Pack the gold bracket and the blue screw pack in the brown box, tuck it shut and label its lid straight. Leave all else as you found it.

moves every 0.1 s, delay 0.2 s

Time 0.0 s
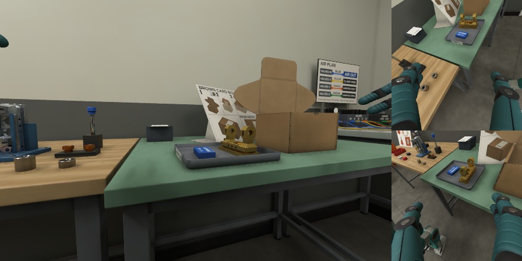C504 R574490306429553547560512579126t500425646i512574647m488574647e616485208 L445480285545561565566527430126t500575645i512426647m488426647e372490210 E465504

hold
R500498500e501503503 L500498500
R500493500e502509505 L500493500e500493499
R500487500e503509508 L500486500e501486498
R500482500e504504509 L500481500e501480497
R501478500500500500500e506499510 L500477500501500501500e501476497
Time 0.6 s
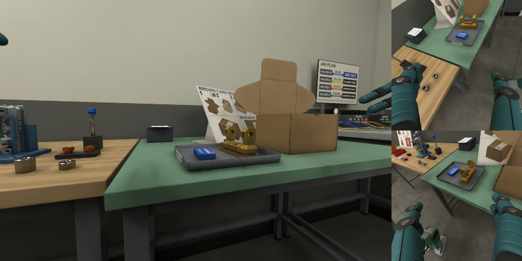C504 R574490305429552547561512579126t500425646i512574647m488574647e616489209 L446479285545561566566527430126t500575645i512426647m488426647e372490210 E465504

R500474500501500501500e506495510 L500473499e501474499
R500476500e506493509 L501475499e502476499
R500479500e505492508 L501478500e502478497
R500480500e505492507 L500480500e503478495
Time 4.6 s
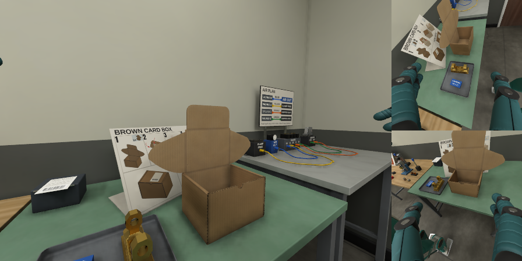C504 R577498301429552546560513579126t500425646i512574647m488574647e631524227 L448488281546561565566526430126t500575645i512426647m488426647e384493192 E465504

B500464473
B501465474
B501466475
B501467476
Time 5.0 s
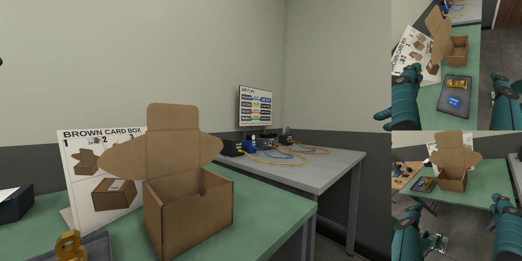C504 R577498301428552546560513579126t500425646i512574647m488574647e629524227 L449488281545561565566526430126t500575645i512426647m488426647e382493190 E465504

B501470478
B500472479
B500475481
B501477483
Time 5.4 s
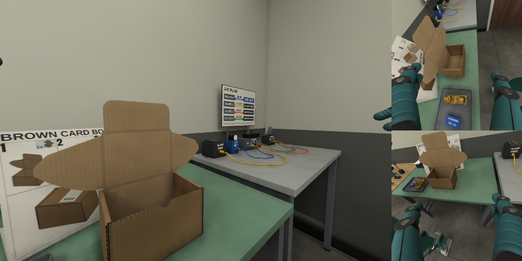C504 R577498301428552546560513579126t500425646i512574647m488574647e630524227 L448488281545561565566526430126t500575645i512426647m488426647e383493190 E465504

B501480486
B500484488
B500487491
B500491493
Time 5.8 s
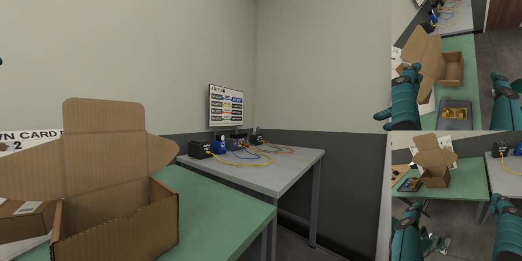C504 R577498301428552546560513579126t500425646i512574647m488574647e630524226 L448488281545561565566526430126t500575645i512426647m488426647e383493191 E465504

B500494495
R499500500
hold
hold
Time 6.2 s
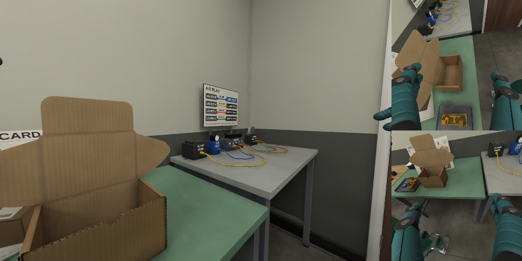C504 R577498301428552546560513579126t500425646i512574647m488574647e631524227 L448488281545561565566526430126t500575645i512426647m488426647e384493192 E465504

hold
hold
E501501
E516510
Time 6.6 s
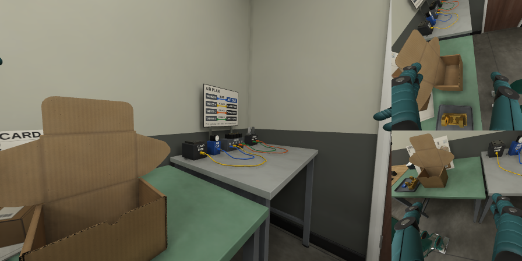C504 R577498301429552546560513579126t500425646i512574647m488574647e631524227 L448488281546560565566526430126t500575645i512426647m488426647e384493192 E465504

E544528
E577549
E603566
E612572
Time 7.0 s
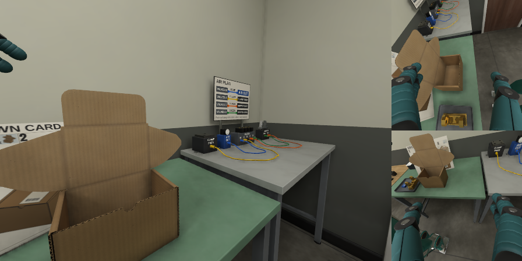C508 R584497292434552554568513572126t500425646i512574647m488574647e630522213 L454486285552560560558526423126t500575645i512426647m488426647e381492205 E471508

E603566
E576549
hold
hold
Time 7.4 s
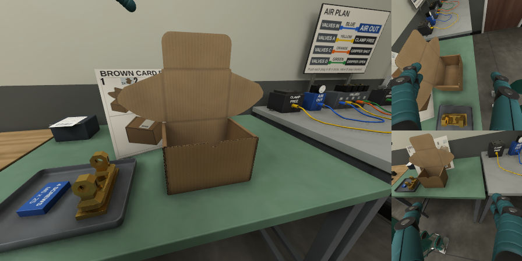C525 R604490249464552577593513534126t500425646i512574647m488574647e610516156 L485480300573560531518526405126t500575645i512426647m488426647e383485260 E497525

hold
hold
hold
hold
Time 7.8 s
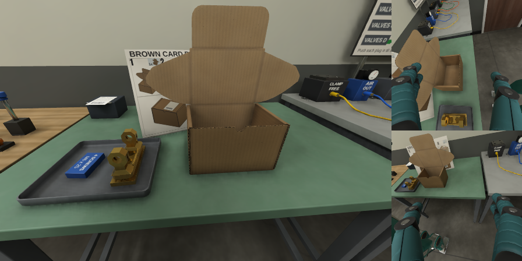C528 R606489238472552581596513525126t500425646i512574647m488574647e603514146 L492478301576560523508526404126t500575645i512426647m488426647e387484272 E503529

hold
Re501504504
Re504512514
Re507518523
Re508519527
Re508516527
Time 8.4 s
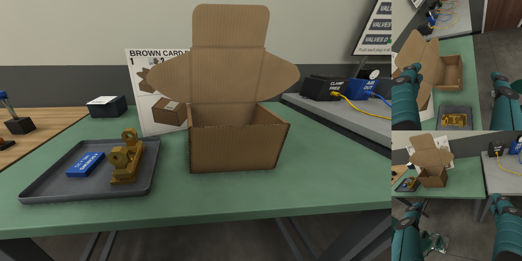C528 R606488238472552581596513525126t500425646i512574647m488574647e603516149 L492478301576561523508526404126t500575645i512426647m488426647e387484272 E503529

R498500505500499499500t500505500i500495500m500495500e509511524 L497504501500500501500t500495500i500505500m500505500
R493502523499494495500t500512500i500488500m500488500e518499520 L484518505498500505500t500492501i500504501m500504501
R488504540498489491500t500511500i500489500m500489500 L471531508496500509500t500492503i500506502m500506502
R485504548498487489500t500510499i500490499m500490499 L465537510495500511500t500498500i500503500m500503500
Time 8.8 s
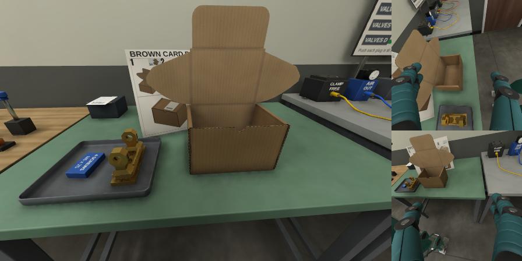C528 R605489239472552581596512525126t500426646i512572647m488572647e606524160 L491479301576561523508526404126t500574646i512427647m488427647e386484271 E503529

R485504549499486489500t500507500i500489500m500489500 L465539511495500512500t500499499i500503499m500503499
R485504550499486489500t500506500i500489500m500489500 L465539511495500512500
R485504550499487489500t500505500i500488500m500488500 L465539510495500512500t500498499i500503499m500503499
R484504550499487489500t500506500i500489500m500489500 L465539510495500512500t500496501i500504501m500504501
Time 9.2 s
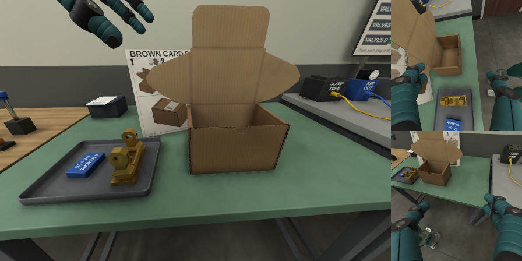C528 R599491258466559573590499543100t500440646i512558647m488558647e620518173 L477494305566573519505521402117t500567647i512433647m488433647e380486264 E503529

R484504549499487489500t500507500i500489500m500489500 L465538510495500511500t500486502i500512502m500512502
R485504549499487489500t500508500i500488500m500488500 L465538510495500511500t500498501i500503501m500503501
R485504550499486489500t500509500i500488500m500488500 L465539510495500512500t500493501i500506501m500506501
R484504550499486489500t500509500i500488500m500488500 L466539511496500512500t500507498i500494498m500494498
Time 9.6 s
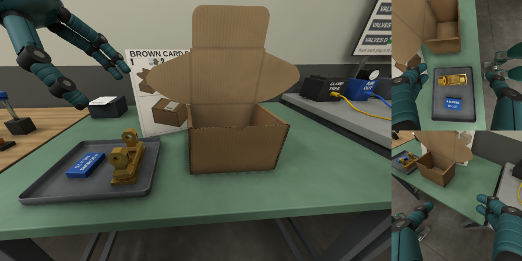C528 R592493279462567564578486561079t500447646i512544647m488544647e632507192 L462512310552584513501514401106t500562647i512438648m488438648e376487258 E503529

R484504549499487489500t500509500i500488500m500488500 L466539510496500512500
R485504547499487489500t500509500i500495500m500495500 L467538510496500512500t500506498
R486504546500487490500t500512500i500494500m500494500e495476550 L469536509496500511500
R486504547500488490500t500512500e488489554 L472535509496500509500
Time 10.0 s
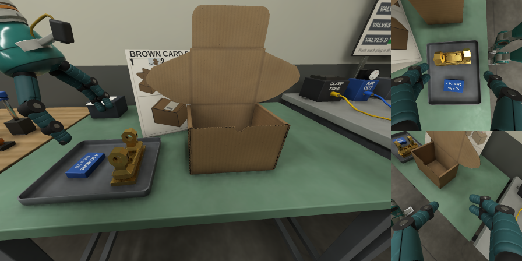C528 R585495301462575554561476576055t500458646i512530647m488530647e638489212 L446529314537593506499507400107t500563646i512438647m488438647e375488256 E503529

R485505547499488490500t500506500i500498500m500498500e483492556 L475534508497500508500
R484505548499487490500t500507498i500493498m500493498 L483524505498500505500
R483506548499486489500t500505500i500499500m500499500 L493511502
R483506548499486489500t500507498i500495499m500495499 L498502501501500501500
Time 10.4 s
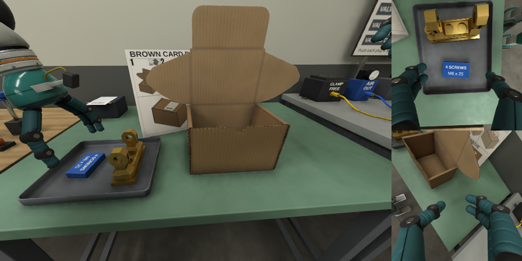C528 R580497318464581547543470585038t500470646i512525647m488525647e634482235 L434544318524597501498501400112t500565646i512436646m488436646e376491257 E503529

R483506549499487489500t500501501i500502501m500502501
R484507546499488489500
R485509541499488490500t500499501
R489507528500492493500
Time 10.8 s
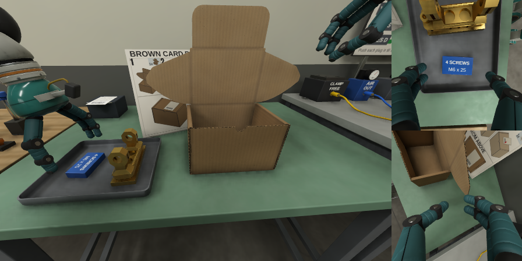C528 R572500342470588537516467593028t500476645i512521646m488521646e620480259 L431548319521598500498500400112t500565645i512436646m488436646e376492257 E503529

R495503513500497497500i500501500m500501500
hold
hold
hold
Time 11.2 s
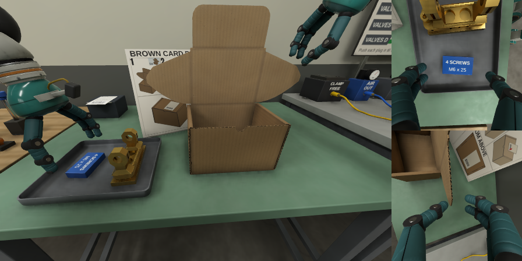C528 R568502354475591532501467594031t500475646i512523647m488523647e608477271 L431548319521598500498500400112t500565645i512436646m488436646e376492257 E503529

hold
L504508499t500492500i500508500m500508500
L508517498t500487500i500513500m500513500
R500501500500499500500 L508522498t500488500i500513500m500513500
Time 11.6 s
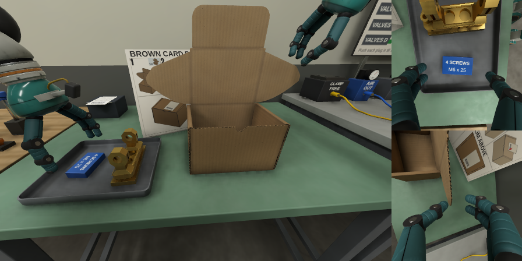C528 R568502354475591532502467594032t500475646i512524647m488524647e608477271 L431548319521598500498500400112t500565645i512436646m488436646e376492257 E503529

L504521499i500513500m500513500
L502515500t500497500i500512500m500512500
L500509500t500497500i500506500m500506500
L500505500t500494500i500505500m500505500
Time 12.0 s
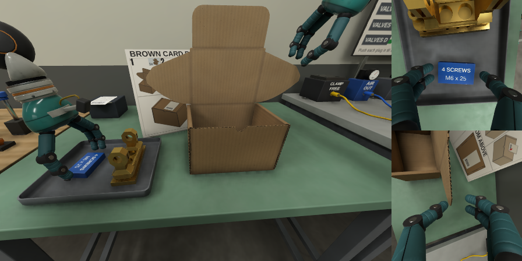C528 R568503354474591532501467594032t500475646i512524647m488524647e608477271 L434557318521598500498500400085t500552646i512450646m488450646e378496257 E503529

Lt500491500
Lt500499500i500504500m500504500
L500501499499500500500t500491500i500511500m500512500
Lt500482498i500519498m500519498
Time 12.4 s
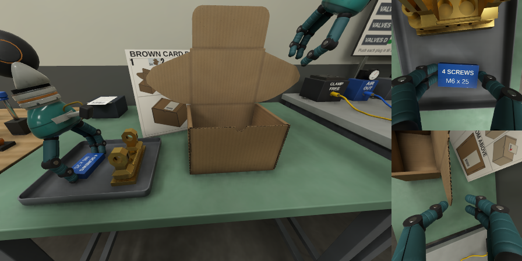C528 R568503354474591532501467594032t500475646i512524647m488524647e608477271 L434559318521598501498501400073t500547646i512457646m488457646e378497257 E503529

Lt500478498i500519498m500519498
Lt500478497m500518498
Lt500481498i500516498m500516498
L500500499499499500500t500485499i500513499m500513499
L501489499500494499500t500486499i500512499m500512499
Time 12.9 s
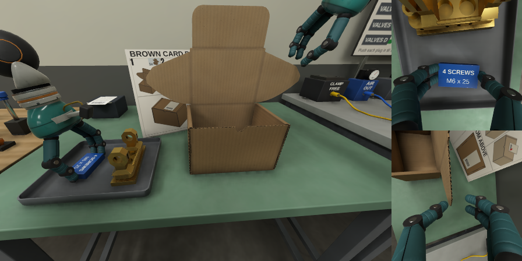C528 R568503354474591532501467594032t500475646i512524647m488524647e608477271 L434559318521598500498501400069t500547646i512460647m488460646e378497257 E503529

L502476499501489499500t500487499
L505466500501486499500t500488499m500511499
L510462501502483498500i500511498
L515462502502482498500
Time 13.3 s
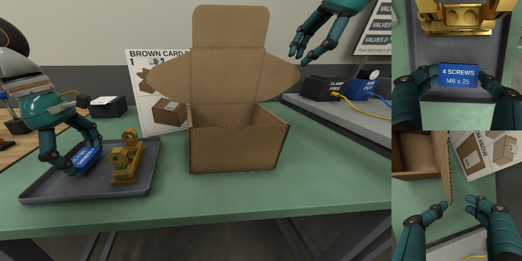C528 R568502354474591532501467594032t500475646i512524647m488524647e608477271 L435552318521598504510502401070t500547646i512460647m488460646e377495256 E503529

L520464502502482498500i500510499
L525468502502481497500
L530472503502481497500t500488499i500509499m500509499
L534476504502482498500
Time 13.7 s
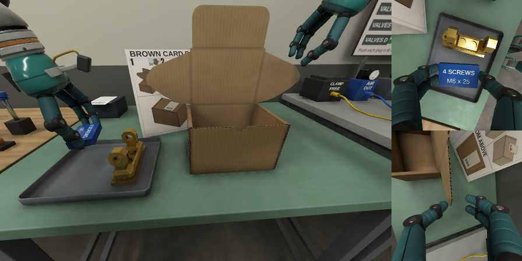C528 R568503354474591532501467594032t500475646i512524647m488524647e608477271 L442535319522597513537504407070t500548645i512461646m488461646e376490258 E503529

L536480504502482498500
L539484504502482498500
L540487504502482498500
L541491505502481498500
